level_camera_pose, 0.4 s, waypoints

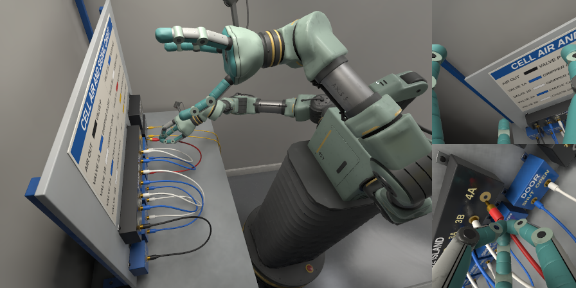R -164 661 620, -81 56 -17, 55 83 11, 0, tips 0 -2 146, 4 7 147, -7 3 147. L -54 197 348, -96 17 -21, -21 0 98, 142, tips 0 82 147, 71 -41 147, -71 -41 147. Base. Camera 1732, 6 74 67, 100 -8 0
R459665405419556483555583511000t500500500i500500500m500500500 L486549337404517479479500598142t500500500i500500500m500500500 B500500500

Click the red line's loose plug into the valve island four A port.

R458666405421559482557581513061t500535470i459473449m543476449 L487549337404518479479500598142 B501500500
